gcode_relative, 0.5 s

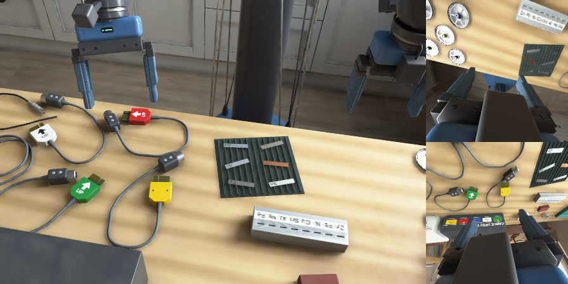R 567 -269 181, 45 14 -88, -20 98 6, 94. L 534 161 179, 0 0 -100, 0 -100 0, 94. Camera 1044 -91 609, -68 -4 -74, -8 100 3

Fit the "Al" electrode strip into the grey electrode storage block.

T1 G91 G1 X4.7 Y14.1 Z-12.7 A-0.2 B1.9 C8.6 S82.0
T2 G91 G1 X0.2 Y0.0 Z-0.3
